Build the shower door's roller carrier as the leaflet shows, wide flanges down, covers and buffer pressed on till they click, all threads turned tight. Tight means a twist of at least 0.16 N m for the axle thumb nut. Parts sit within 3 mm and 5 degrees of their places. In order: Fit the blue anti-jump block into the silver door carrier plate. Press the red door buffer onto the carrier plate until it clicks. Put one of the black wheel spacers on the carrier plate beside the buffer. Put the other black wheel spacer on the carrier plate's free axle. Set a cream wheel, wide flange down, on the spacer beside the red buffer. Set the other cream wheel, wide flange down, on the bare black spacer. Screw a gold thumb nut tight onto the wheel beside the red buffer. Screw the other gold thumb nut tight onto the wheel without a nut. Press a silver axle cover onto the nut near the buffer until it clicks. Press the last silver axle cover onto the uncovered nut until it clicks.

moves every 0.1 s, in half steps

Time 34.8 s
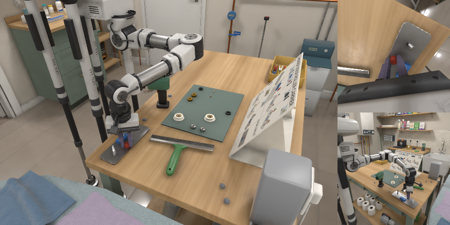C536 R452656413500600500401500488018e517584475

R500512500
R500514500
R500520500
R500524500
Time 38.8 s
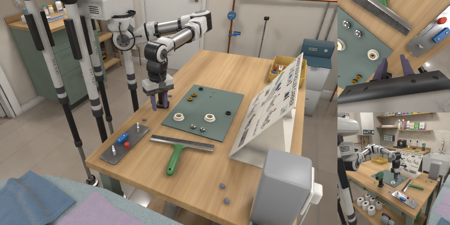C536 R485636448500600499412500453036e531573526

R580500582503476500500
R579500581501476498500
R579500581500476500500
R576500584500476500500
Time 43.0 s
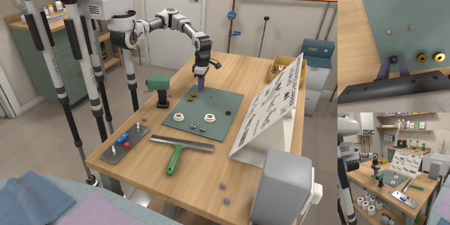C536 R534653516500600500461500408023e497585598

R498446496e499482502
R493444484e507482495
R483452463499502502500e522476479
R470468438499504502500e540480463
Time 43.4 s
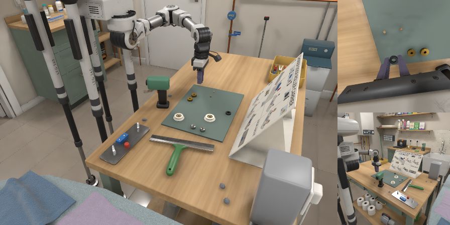C536 R532643511500600500460500408023e499581596

R460482416500506500500e556486450
R452494403500506500500e568494431
R449498395500506500500
R448500392499506502500
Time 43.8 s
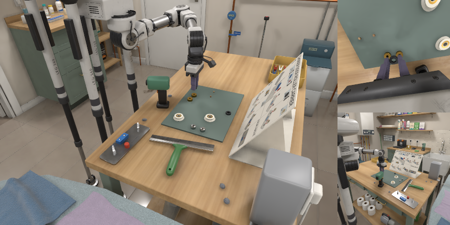C536 R522641491500600501457501410023e512579583

R447500393499506502500
R449500395499506502500
R449500395498506499500
R450500393498506499500
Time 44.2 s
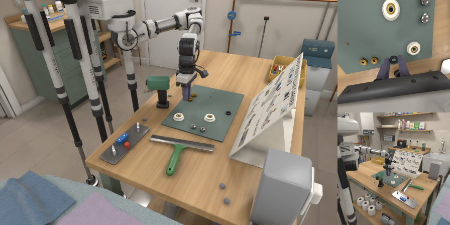C536 R511641469500600501453500412023e525577560

R447500393500506500500
R443500398499506502500
R435500405497506500500
R424500413497506500500
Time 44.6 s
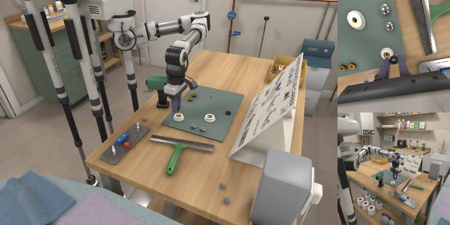C536 R498641448500600500449500414023e532577534

R416500420500506500500e501502383
R411500426500506500500e495508385
R407500428500506500500e484504382
R405500429499506502500
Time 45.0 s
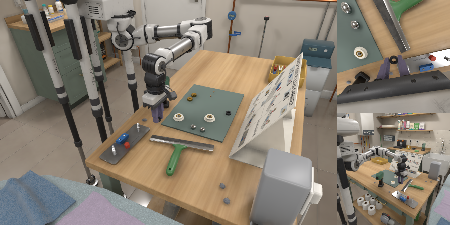C536 R479641432500600501445501416023e530577509

R405500429499506502500
R405498429499506502500
R405498429498506499500
R405500429498506499500
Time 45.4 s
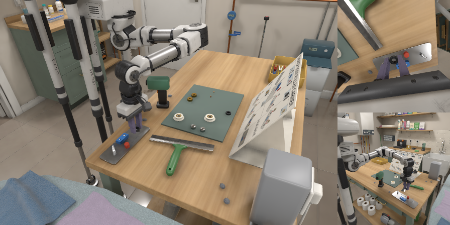C536 R460641417500600501442501419023e522577486

R407500431499506502500
R418504439499506502500
R433508449
R455512467
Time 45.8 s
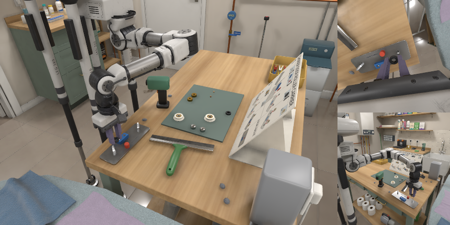C536 R444642405500600501439500421023e510577468

R477514481499502502500
R492514494
R497510497
R498504499
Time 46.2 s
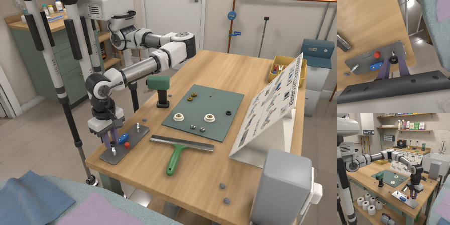C536 R442645403499600500439500421023e508579465

hold
hold
R502500501
R502502501
R502504501
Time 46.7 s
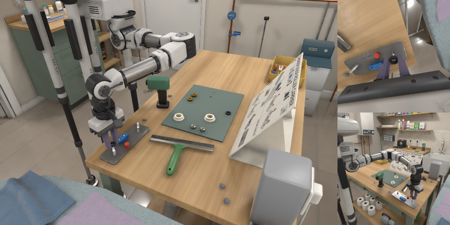C536 R442645404499600500439500421023e508579465

R502508501
R502510501
R500510500
R500510500
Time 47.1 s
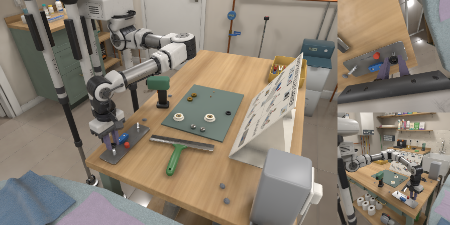C536 R442647404499600500439500421023e508580465

R500512500
R500512500
R500512500
R500510500
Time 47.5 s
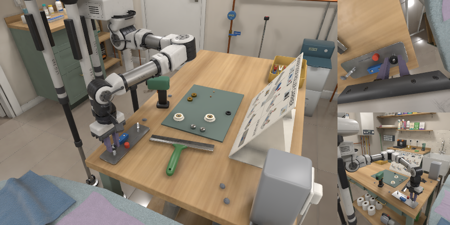C536 R442650404499600500439500421023e508581465

R500510500
R500510500
R500512500
R500512500
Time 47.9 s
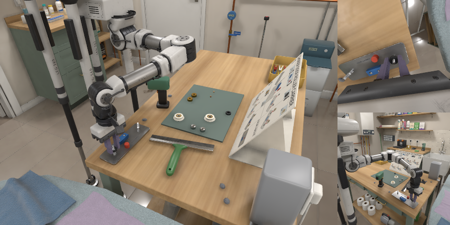C536 R442652404499600500439500421023e508582465

R500512500
R500512500
R500512500
R500510500
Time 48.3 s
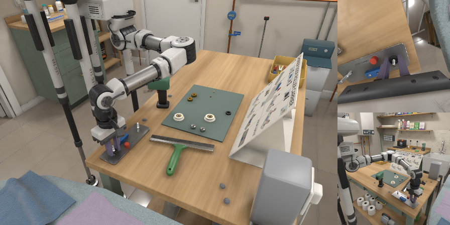C536 R442654404499600500439500421023e508584464

R500510500
R500510500
R500512500
R500510500
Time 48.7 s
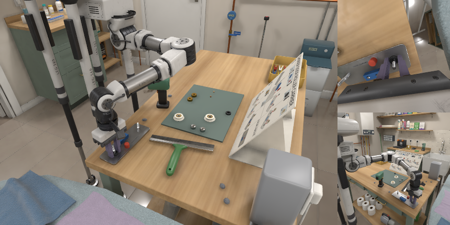C536 R442657404499600500439500421023e508585464

R500506500
hold
hold
R500500500
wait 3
R500500500500500500510
R500500500500500500509
hold
hold
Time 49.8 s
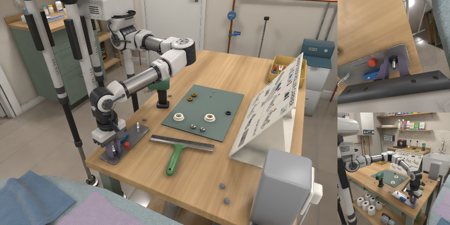C536 R442657404499600500439500421023e508585464

hold
hold
R500498500
R500492500
R500480500
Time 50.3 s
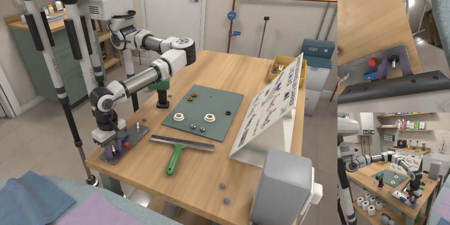C536 R442656404499600500439500421032e508585464

R500462500
R504448501
R515442507501498498500
R529448515500494500504
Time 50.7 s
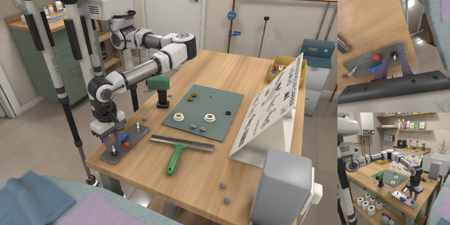C536 R443646404500600500439500421032e509579466

R553464527500488500500
R574478536500482500500
R590492544500480500500
R599498549500478500500
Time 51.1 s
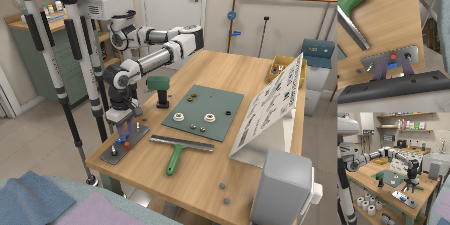C536 R457641411500600500448499414036e518576478

R604500550503478500500
R604500550503476500500
R601500550500476500500
R601500550500478500500
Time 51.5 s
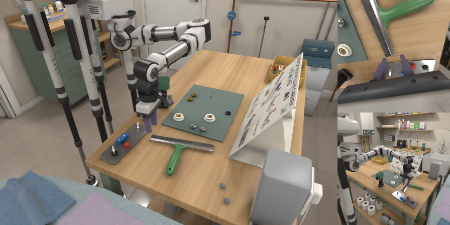C536 R479641422499600500464500407036e527575498

R602500551501478498500
R604500550501476498500
R602500549500476500500
R602500549500478500500
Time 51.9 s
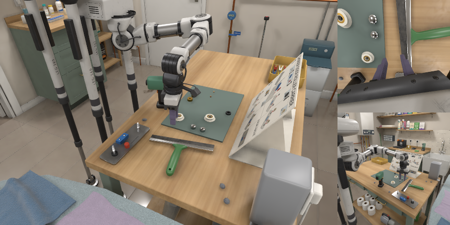C536 R500641432499600500480500402036e531575517

R602500551501478498500
R602502551501478498500
R601502550500478500500
R601506550500478500500
